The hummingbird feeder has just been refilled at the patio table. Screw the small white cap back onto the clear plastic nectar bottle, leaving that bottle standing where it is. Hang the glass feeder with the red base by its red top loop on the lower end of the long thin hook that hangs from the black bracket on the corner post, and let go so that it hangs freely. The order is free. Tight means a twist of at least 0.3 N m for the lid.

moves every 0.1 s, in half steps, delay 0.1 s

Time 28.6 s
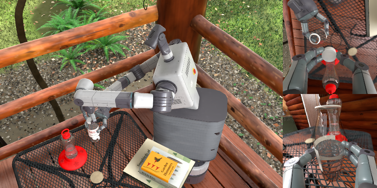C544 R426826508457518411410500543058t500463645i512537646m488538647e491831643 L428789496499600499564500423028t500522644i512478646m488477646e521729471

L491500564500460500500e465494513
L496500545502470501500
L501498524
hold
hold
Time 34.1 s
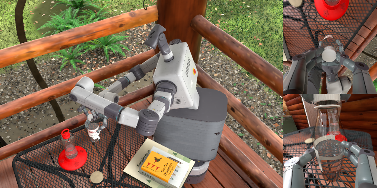C544 R425826508457518411410500544058t500463645i512537646m488538646e491831643 L425799508500600499422500563028t500522644i512478646m488478646e505753460

L503498502500596500500
L503498502502596501500t500476490i500521492m500522492
L503498502502584501500
L503500502500572500500
L503500502500560500500
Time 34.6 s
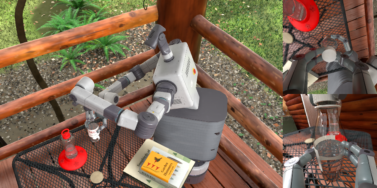C544 R425826508457518411410500544058t500463645i512537646m488538646e491831643 L425800509500600500491500600028t500523645i512478646m488478646e504757459

L503502502500558500500
L504502501500558500500
L504500501500558500500
L503500502500560500500
L503500502500558500500
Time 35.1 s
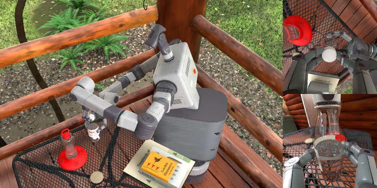C544 R425826508457518412410500544058t500462645i512537646m488538646e491831643 L426800509500600499541501591027t500523645i512478646m488478646e503759458

L503500502500546500500
L503500502501532498500
R503496502500500500500 L503496502500496500500
hold
hold
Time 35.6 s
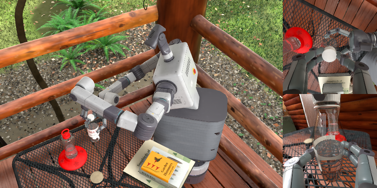C544 R425826508455518412411500545058t500462645i512536646m488537646e492831643 L425800509499600499559501581027t500523645i512478646m488478646e503759458

hold
hold
Rt500524495i500482496m500481496 Lt500480493i500517494m500517494
Rt500509499i500493499m500493499 Lt500492498i500507498m500507498
Rt500499500i500501500m500501500 Lt500501500i500499500m500499500
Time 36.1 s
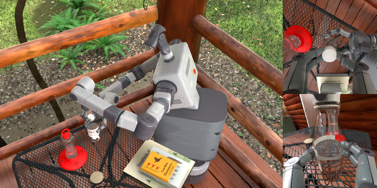C544 R425826508456518412411500545058t500461645i512536646m488537646e492831643 L425800509499600499559501581028t500523645i512478646m488478646e503759458

Rt500499500i500501500m500501500 Li500499500m500499500
Rt500499500i500502500m500502500 L503498499t500501500i500499500m500499500
Rt500499500i500502500m500502500 Lt500502500i500498500m500498500
Rt500496500i500506500m500505500 Lt500505500i500495500m500495500
Rt500489500i500511501m500510501 Lt500513500i500487500m500488500
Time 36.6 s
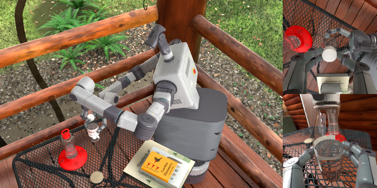C544 R425826508456518412410500544064t500458645i512539646m488540646e491831643 L425800509499600499559501581034t500526645i512475646m488475646e503759458

Rt500488500i500513500m500512500 Lt500516500i500484500m500484500
Rm500509500 L503496502t500518500i500482500m500482500
Ri500505500m500505500 Lt500518500i500482500m500482500
Lt500514500i500486500m500486500
Lt500508500m500491500
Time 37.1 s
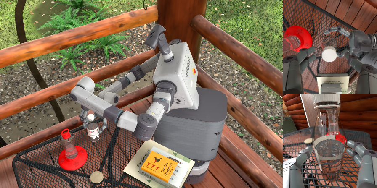C544 R425826508456518412410500544089t500446645i512553647m488552647e491831643 L426800509499600499559501581081t500550645i512452647m488452647e503759458

hold
hold
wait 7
R505496503 L503494502
R511492517 L503478502
R519488537 L503460499
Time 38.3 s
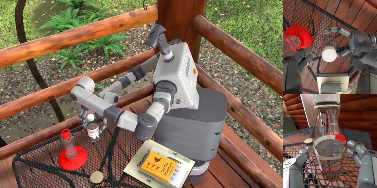C544 R425826508456518412410500544090t500446645i512553647m488553647e491831643 L426799509499600499559501581091t500555645i512447646m488446647e503759458

R525486560 L503448492504492498500
R528486574498502499500 L505448482507482493500
R520498585494504491500 L507462461514466486500
R507510594488508482500 L508480445522452481500
R489528606482516473500 L508492433527444477500
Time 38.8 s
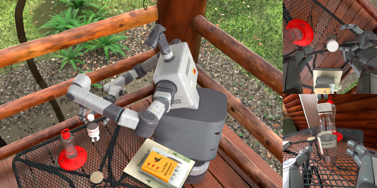C544 R431825525455517412412505546090t500446645i512553647m488553647e495839657 L426789503506600507544491589091t500555645i512447646m488446647e504756459

R477540617478522468500 L509492429527440477500e513514492
R473550619477524466500 L509492432526440479500e521494497
R473556624476528467500 L512492431528438480500e528486497
R477562614479528469500 L512496431529440481500e526488498
R478570608484530473500 L511498430531440482500e525496495
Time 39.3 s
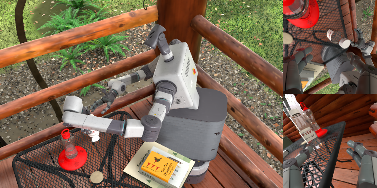C544 R426837556441513420428538559090t500446645i512553647m488553647e512854674 L426788486514592537489464593091t500555645i512447646m488446647e508760456

R486586601493530478500 L511504430532440481500e518518491
R492594591503526485500 L510508435532442481500e513532487
R500604579509524489500 L508512438535444480500e515534488
R503612574516522491500 L505514438535442480500
R512612565520520492500 L504518443535446480500
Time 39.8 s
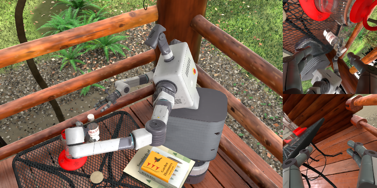C544 R425862580427522435451548572090t500446645i512553647m488553647e534864680 L426789469502574567439448560091t500555645i512447646m488446647e515765453

R513614564523520491500 L501520445538446480500
R518618560526520491500 L494526448539446478500
R519620558527518489500 L489530452540446476500
R522618558527516489500e567520458 L482536462541448475500
R521612555525514488500e571520437 L477538470543452476500
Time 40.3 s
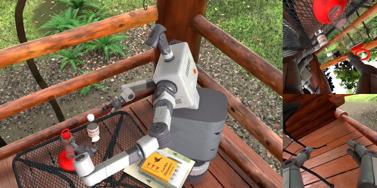C544 R429893596421541454468535588090t500446645i512553647m488553647e552869678 L423796456479551583411454506092t500555645i512446646m488446647e520768451

R524608550525514488500e579516411 L468546479545454472500
R520586542521512490500e570506395 L464548486545456472500
R517568533517510492500e557500401 L464550493543462471500
R513548523511506495500e535496422 L466546497541468475500
R506524513507504497500e517496453 L473534501532476481500
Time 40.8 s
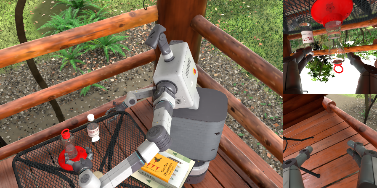C544 R434916606422555470479522595090t500446645i512553647m488553647e568872657 L413808451457527586410486459092t500555645i512446646m488446647e520772450

Re504498479 L483520501521482487500
R501496503 L493508503510490492500
hold
hold
hold
hold
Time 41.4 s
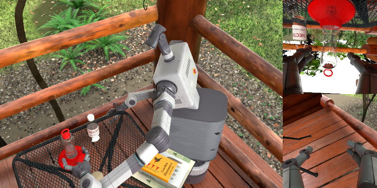C544 R435919607423557472480520596090t500446645i512553647m488553647e570871652 L410812451450521584414501449092t500555645i512446646m488446647e519774450

hold
R498498499
hold
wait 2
L494498516t500492500i500506500m500505500
L486502529
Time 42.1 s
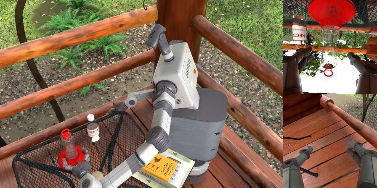C544 R434919607423557472481521596090t500446645i512553647m488553647e570871651 L410812451450521584414500449091t500555645i512447646m488446647e519774450

L479506539499498502500t500494500m500505500
L477506542t500499500i500505500m500505500
L476504539m500504500
L477504538t500499500m500503500
L479504534t500502500m500501500
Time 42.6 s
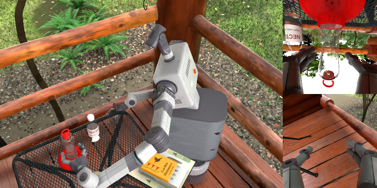C544 R434919607423557472481521596090t500446645i512553647m488553647e570871651 L404814461449521584414500448077t500548646i512454646m488454646e518775450

L481504533t500497500i500504500m500504500
L483502532t500499500i500500501m500501500
L487502527t500497500i500502500m500503500
L493500517t500499500i500498500m500499500
Li500499500
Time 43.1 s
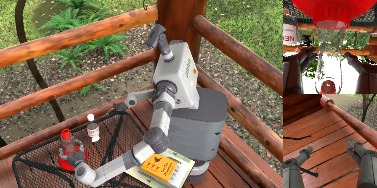C544 R434919607423557472481521596090t500446645i512553647m488553647e570871651 L399816469449521584414500448073t500546646i512456647m488456646e517776450

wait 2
Lt500495500i500506500m500506500
Lt500489500i500512500m500512500
Lt500488500i500512500m500512500
Lt500488500i500512500m500512500
Lt500497500i500503500m500502500
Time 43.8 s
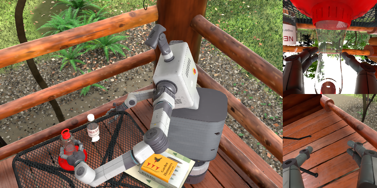C544 R434919607423557472481521596090t500446645i512553647m488553647e570871651 L399816469449521584414500448056t500537646i512464647m488465647e517776450

Lt500490498i500508498m500507499
Lt500480494i500516496m500515496
Lt500473491i500522494m500521494
Lt500475491
Lt500472490i500524493m500523494
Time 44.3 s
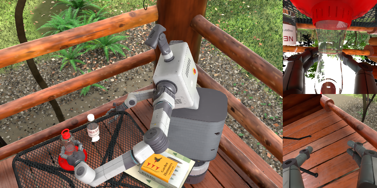C544 R434919607423557472481521596090t500446645i512553647m488553647e570871651 L399816469449521584414500448047t500532645i512468646m488469646e517776450

Lt500473491i500524494
hold
hold
R500492500 L503490499
R500480500e496488499 L504480501501500503500e496494499
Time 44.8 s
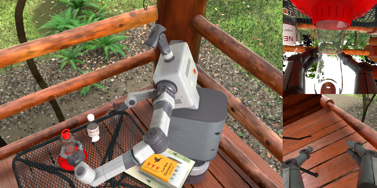C544 R434919607423557472481521596090t500446645i512553647m488553647e570871651 L399816469449521584415500448046t500531645i512468646m488469646e517776450

R499466502499500502500e492472504 L504464501e497482498
R499454502e489454512 L506446502e499470497
R502450501501500503500e486446517 L506438502e499468497
R502442501e485444519 L505438503499500502500e499466497
R502444501e487444516 L503440502e498470499
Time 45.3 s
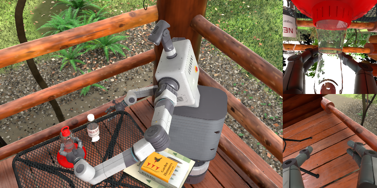C544 R434910607422556472480520596090t500446645i512553647m488553647e569863653 L400807469449520584414499448046t500532645i512468646m488469646e518769450

R499450502e487444513 L503446502e497474498
R502456501e488444511 L502450501e496476499
R502454501e488444511 L502452504e496476499
R502452501e489444509 L503450502e497478501
R502456501e487444508 L503452502e497480501
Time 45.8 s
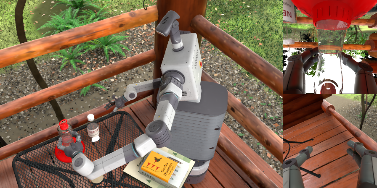C544 R433897607422556472480520596090t500446645i512553647m488553647e567849657 L400795469449520584414499448046t500532645i512468646m488469646e519760449

R504456501e488444507 L503452502e496480502
R503458502e488444507 L503456502e495482504
R502456501e488444507 L503454502e495482504
R502456501e488444507 L503454502e494482506
R503458499e488444507 L503454502e494482506
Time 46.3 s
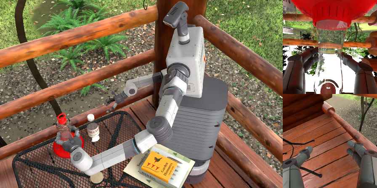C544 R434886607422556472480520596090t500446645i512553647m488553647e566835659 L400783469449519584414498448046t500532645i512468646m488469646e519753449

R504458501e489446505 L503450502e493484507
R503458502e489444505 L502454504e493484507
R503456502e488442504 L503456502e493482510
R503456502498500499500e487442506 L503454502e491482511
R504456501e487442506 L503454502499500497500e492482512
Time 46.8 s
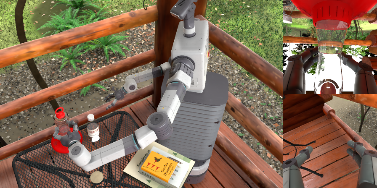C544 R434876607422556472480520596090t500446645i512553647m488553647e564821661 L399773469449520584414498448046t500532645i512468646m488469646e519747450

R504466501e484442506 L502462504e488486514
R503476499501500498500e483452503 L502474504e488492514
Re486472503 Le491504511
R503498502
L503494502
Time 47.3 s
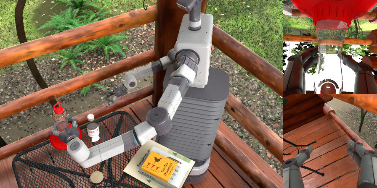C544 R434869607422557472481520596090t500446645i512553647m488553647e562808663 L399767469449520584414500448046t500532645i512468646m488469646e518743453

R502494501
hold
hold
E492499
E472498
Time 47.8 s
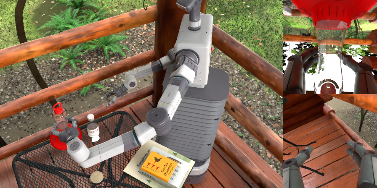C544 R434870607422557472481520596090t500446645i512553647m488553647e562808663 L399767469449520584414500448046t500532645i512468646m488469646e518744453

E443495
E412492
E382489
E358487
E340486
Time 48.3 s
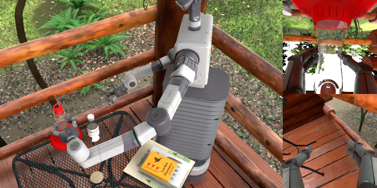C544 R434869607422557472481520596090t500446645i512553647m488553647e562808663 L399767469449520584414500448046t500532645i512468646m488469646e518744453

E330485
E329485
E336485
E352487
E375489
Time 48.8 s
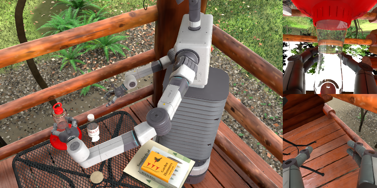C544 R434869607422557472481520596090t500446645i512553647m488553647e562808663 L399767469449520584414500448046t500532645i512468646m488469646e518744453

E403491
E436494
hold
hold
hold
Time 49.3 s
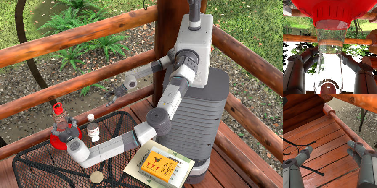C544 R434869607422557472481520596090t500446645i512553647m488553647e562808663 L399767469449520584414500448046t500532645i512468646m488469646e518744453

hold
hold
hold
L504492505
L506488519500502500500
L506482540500504500500
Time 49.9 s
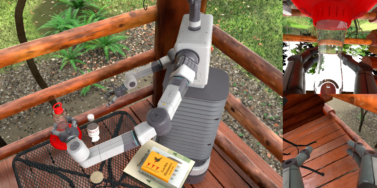C544 R434869607422557472481520596090t500446645i512553647m488553647e562808663 L399767469449520584414500448046t500532645i512468646m488469646e518744453

L510472566500508500500
L513464586500510500500
L519460601500512500500
L521458609499512502500
L524464608499510502500
